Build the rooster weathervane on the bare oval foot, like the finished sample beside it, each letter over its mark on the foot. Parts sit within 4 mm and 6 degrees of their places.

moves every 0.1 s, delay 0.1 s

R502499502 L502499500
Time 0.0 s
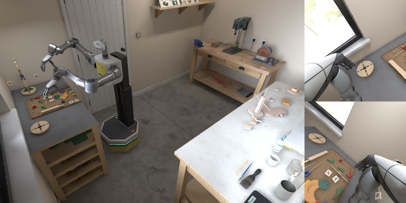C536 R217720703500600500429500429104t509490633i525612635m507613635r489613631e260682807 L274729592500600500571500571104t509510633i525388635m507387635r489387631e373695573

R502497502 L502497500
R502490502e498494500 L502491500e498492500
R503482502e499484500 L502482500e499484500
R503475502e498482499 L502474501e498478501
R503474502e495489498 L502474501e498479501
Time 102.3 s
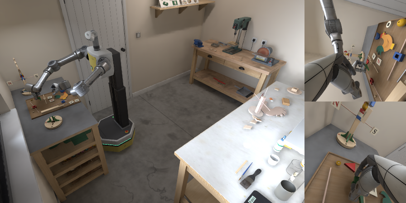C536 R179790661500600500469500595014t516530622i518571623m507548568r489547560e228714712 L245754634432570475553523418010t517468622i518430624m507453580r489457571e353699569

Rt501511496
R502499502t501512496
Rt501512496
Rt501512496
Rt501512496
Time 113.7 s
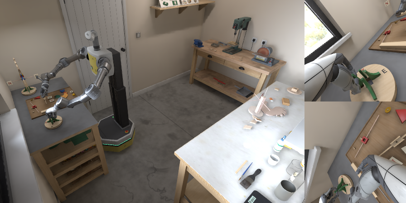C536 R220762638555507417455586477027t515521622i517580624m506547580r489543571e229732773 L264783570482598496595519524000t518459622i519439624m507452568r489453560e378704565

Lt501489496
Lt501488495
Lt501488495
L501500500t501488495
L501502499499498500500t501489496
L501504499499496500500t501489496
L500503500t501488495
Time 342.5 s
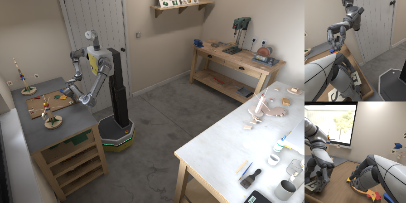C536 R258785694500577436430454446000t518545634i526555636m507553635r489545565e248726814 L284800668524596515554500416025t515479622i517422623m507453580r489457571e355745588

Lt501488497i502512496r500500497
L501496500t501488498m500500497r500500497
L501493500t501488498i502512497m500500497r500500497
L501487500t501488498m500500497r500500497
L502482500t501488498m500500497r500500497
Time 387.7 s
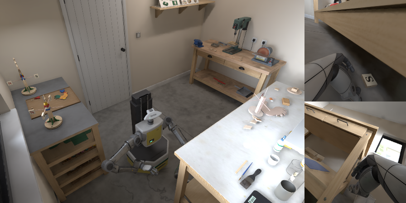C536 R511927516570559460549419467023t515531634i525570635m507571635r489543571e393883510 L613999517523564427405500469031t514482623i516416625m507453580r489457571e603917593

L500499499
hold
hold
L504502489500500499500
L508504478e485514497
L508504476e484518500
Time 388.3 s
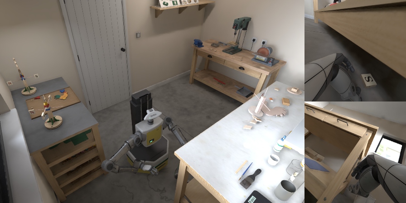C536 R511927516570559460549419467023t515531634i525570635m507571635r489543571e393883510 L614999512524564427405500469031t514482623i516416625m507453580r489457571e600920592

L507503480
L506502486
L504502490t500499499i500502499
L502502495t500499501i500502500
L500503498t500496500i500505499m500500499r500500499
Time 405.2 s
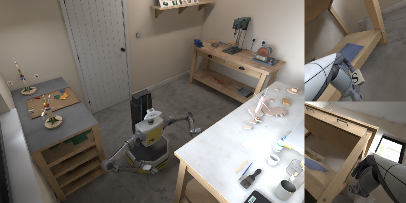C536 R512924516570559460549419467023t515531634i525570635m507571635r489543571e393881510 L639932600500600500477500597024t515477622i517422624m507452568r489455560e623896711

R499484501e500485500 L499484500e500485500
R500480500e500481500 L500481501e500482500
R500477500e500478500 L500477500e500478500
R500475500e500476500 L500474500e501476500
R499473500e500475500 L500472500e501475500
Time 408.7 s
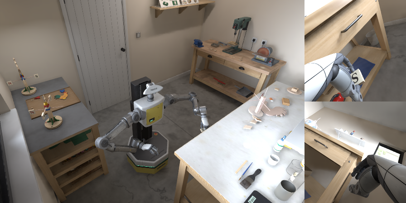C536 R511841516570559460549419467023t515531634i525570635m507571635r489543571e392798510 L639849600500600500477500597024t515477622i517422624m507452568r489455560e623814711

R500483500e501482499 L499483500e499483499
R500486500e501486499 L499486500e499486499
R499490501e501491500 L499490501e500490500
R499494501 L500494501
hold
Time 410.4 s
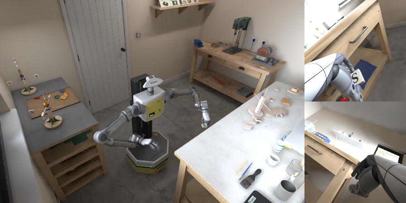C536 R511824516570559460549419467023t515531634i525570635m507571635r489543571e393778510 L639832600500600500477500597024t515477622i517422624m507452568r489455560e623794711

R499476501e500478500 L499475500e501478499
R499478501e500479500 L499477501e500479500
R499478500e500478500 L499477501e500479500
R500478500e501479500 L499478501e500479499
R500477501e501478500 L500478500e500478499
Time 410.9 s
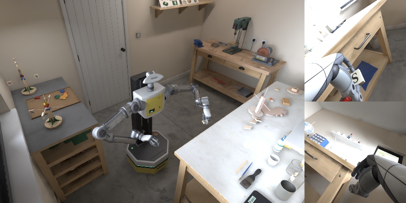C536 R512811516570559460549419467023t515531634i525570635m507571635r489543571e392767510 L639818600500600500477500597024t515477622i517422624m507452568r489455560e623782711

R499475501e500476500 L500475500e501476499
R499477501e500477500 L499476501e501477499
R499477500e500478500 L499477501e500478500
R500476500e500478500 L499476500e500478499
R500475501e500476500 L500475500e501477499
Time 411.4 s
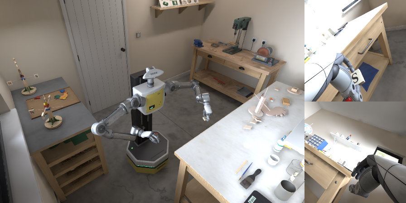C536 R512798516570559460549419467023t515531634i525570635m507571635r489543571e392754510 L639806600500600500477500597024t515477622i517422624m507452568r489455560e623770711

R499478501e501478499 L499477501e500478499
R499477501e501477499 L499477501e500478500
R499476501e500477500 L499475501e501477499
R499477500e500478500 L500476501e501478499
R499480500e501481500 L499480500e500481499
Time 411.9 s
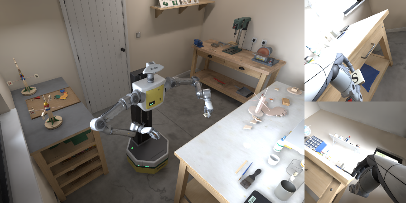C536 R512788516570559460549419467023t515531634i525570635m507571635r489543571e392742510 L639795600500600500477500597024t515477622i517422624m507452568r489454560e623758711

R500479501e501480500 L499479500e500480499
R500477501e501478500 L499477501e500478499
R499476501e500476500 L500476501e500476500
R499475501e500475500 L499475501e501476499
R499475500e500476500 L499475501e501476499
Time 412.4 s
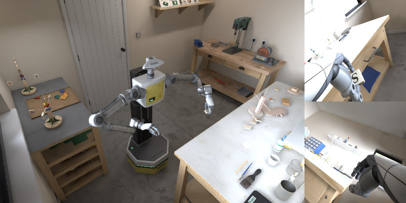C536 R512776516570559460549419467023t515531634i525570635m507571635r489543571e392731510 L639784600500600500477500597024t515477622i517422624m507452568r489454560e623746711

R499476500e500477500 L499476501e501478499
R499480501e501480500 L500479500e500481499
R500479501e501480499 L500478500e500479499
R500476501e501477500 L499476501e500477499
R499474501e500476500 L499475501e501476500
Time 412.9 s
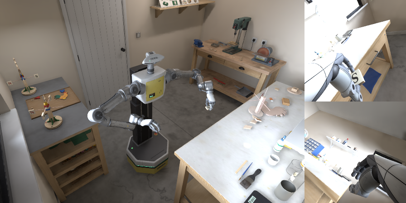C536 R512763516570559460549419467023t515531634i525570635m507571635r489543571e393719510 L639770600500600500477500597024t515477622i517422624m507452568r489455560e623734711

R499478501e500478500 L499478501e501479499
R499479500e500479500 L499478501e500479499
R499477500e500478500 L499477501e500478499
R499477501e501478500 L499477501e500478499
R499480501e501480499 L499480501e500480499
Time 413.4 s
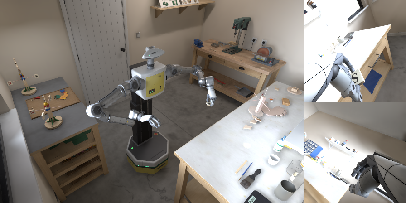C536 R512751516570559460549419467023t515531634i525570635m507571635r489543571e392707510 L639759600500600500477500597024t515477622i517422624m507452568r489455560e623723711

R499484501e502483499 L499483501e499483499
R499487500e501487499 L499487500t500494499i501507498r500499500e500487499
R499491500e501491500 L500491500t500494499e500492499
R499495501 L499495501t500494499
Lt500494499
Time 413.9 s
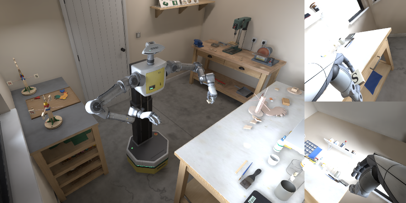C536 R512746516570559460549419467023t515531634i525570635m507571635r489543571e393701510 L639753600500600500477500597024t515477622i517422624m507452568r489454560e623717711

Lt500494499
Lt500494499
Lt500494499
Lt500494499
Lt500494499 B499499498
Lt500494499 B497497494
Lt500494499 B493494487
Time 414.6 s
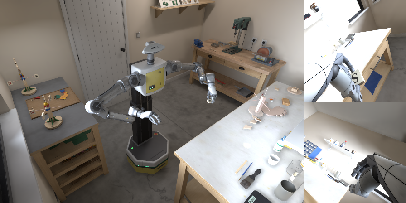C536 R510746516570559459549419466023t515531634i525570635m507571635r489543571e391701511 L638753599499600500477500597024t515477622i517422624m507452568r489454560e623717710

Lt500494499 B489490480
Lt500494499 B485486472
Lt500494499 B481483466
L498498500t500494499 B478481459
Lt500494499 B474478453
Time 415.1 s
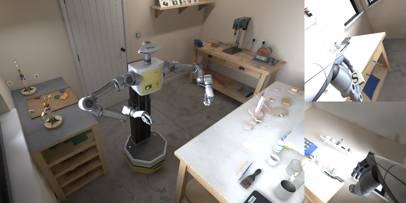C536 R486746516565559452545419461023t515531634i525570635m507571635r489543571e367701524 L622753585500600500488500599024t515477622i517422624m507452568r489454560e619716697

Lt500494499 B471475446
Lt500494499 B468473441
Lt500494499 B465470435
R498499501 Lt500494499 B462468432
Lt500494499 B459467427
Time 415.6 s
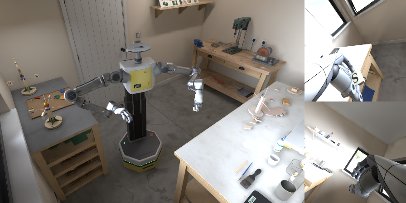C536 R438746525553559439535419452023t515531634i525570635m507571635r489543571e323701559 L586753562500600500510500599024t515477622i517422624m507452568r489454560e607716673

Lt500494499 B457465423
Lt500494499 B455464420
Lt500494499 B454463418
Lt500494499 B452462415
Lt500494499 B452461414
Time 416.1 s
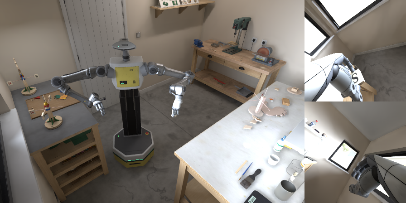C536 R384746550535559427521419445023t515531634i525570635m507571635r489543571e279701619 L536753547500600500536500593024t515477622i517422624m507452568r489454560e583716645

Lt500494499 B451461413
Lt500494499 B452461413
Lt500494499 B451461413
Lt500494499 B452461414
Lt500494499 B453462416
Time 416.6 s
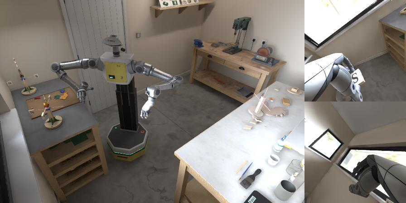C536 R330746597511559420503419441023t515531634i525570635m507571635r489543571e253701696 L474753546500600500563500577024t515477622i517422624m507452568r489454560e550716624

Lt500494499 B454463418
Lt500494499 B455464421
Lt500494499 B457466424
Lt500494499 B460467427
Lt500494499 B463469432
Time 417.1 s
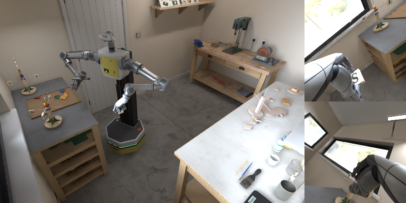C536 R295746658485559420484419443023t515531634i525570635m507571635r489543571e251701768 L415753565500600500584500554024t515477622i517422624m507452568r489454560e515716616

Lt500494499 B465471436
Lt500494499 B468474443
Lt500494499 B472476448
Lt500494499 B475478454
Lt500494499 B478481460
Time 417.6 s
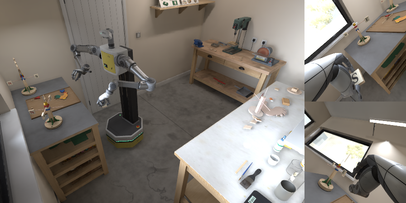C536 R283746702469559425473419448023t515531634i525570635m507571635r489543571e262701819 L382753586500600500594500535024t515477622i517422624m507452568r489454560e490716615

Lt500494499 B482484467
Lt500494499 B486487473
Lt500494499 B490491480
Lt500494499 B494495488
Lt500494499
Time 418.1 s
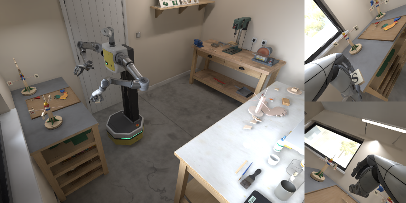C536 R280746722462559428468419450023t515531634i525570635m507571635r489543571e271701840 L368753598500600500596500527024t515477622i517422624m507452568r489454560e479717617

Lt500494499 B506499499
Lt500494499 B517500500
Lt500494499 B530500500
Lt500493499 B541500501
Lt500493499 B549500501
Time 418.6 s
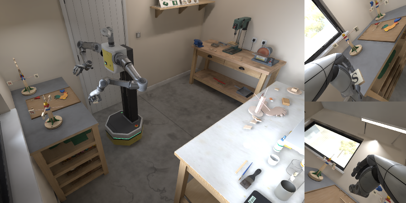C536 R275745717462559428469419450023t515531634i525570635m507571635r489543571e262701833 L362753592500600500596500526024t515477622i517422624m507452568r489454560e470717610

Lt500494499 B554500500
Lt500494499 B556500500
Lt500494499 B556500500
Lt500493499 B552500500
Lt500493499 B546500500
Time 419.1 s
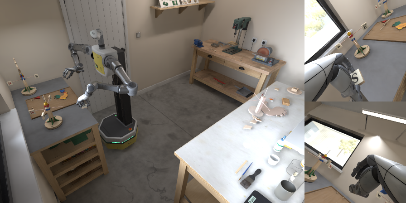C536 R250746696462559429468419450023t515531634i525570635m507571635r489543571e241701815 L338753571500600500596500526024t515477622i517422624m507452568r489454560e449716591

Lt500494499 B536500500
Lt500494499 B525500500
Lt500494499 B512500500
Lt500493499
Lt500493499
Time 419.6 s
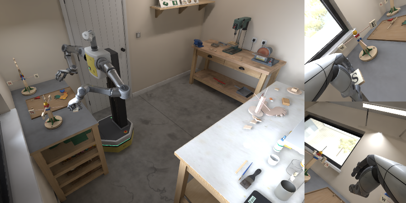C536 R241746688462559429468419450023t515531634i525570635m507571635r489543571e232701808 L329753564500600501596500526024t515477622i517422624m507452568r489454560e441716584

Lt500494499
Lt500494499
Lt500494499
Lt500493499
Lt500493499
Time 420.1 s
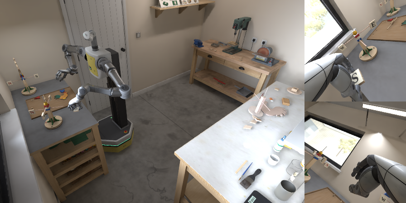C536 R241746688462559429468419450023t515531634i525570635m507571635r489543571e232701807 L329753564500600501596500526024t515477622i517422624m507452568r489454560e440717584

Lt500494499
Lt500494499
Lt500494499
L498500502503499500500t500493499
L493500506510495498500t500493499
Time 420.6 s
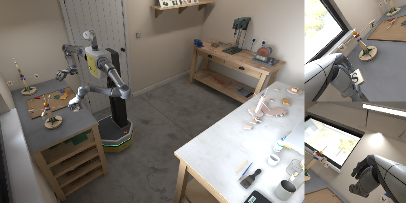C536 R242746689462559428468419450023t515531634i525570635m507571635r489543571e232701807 L329753564500600502596499527024t515477622i517422624m507452568r489454560e440717584

L489501509518492496500t500493499
L488502509523490494500t500494499
L488502509524488494500t500494499
L489502508524488493500t500494499
L490502508524488491500t500493499i501506498
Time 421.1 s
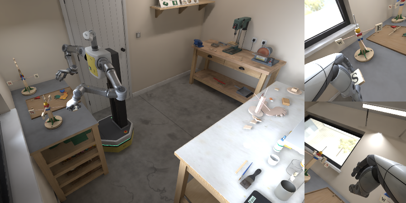C536 R242746689462559429468419450023t515531634i525570635m507571635r489543571e232701807 L323755570506591540589476540024t515477622i517422624m507452568r489454560e429718577

L491502507524487490500t500493499
L491503507523487489500t500493499
L492503507523487489500t500494499
L492503507522487488500t500494499
L492504507521487486500t500494499
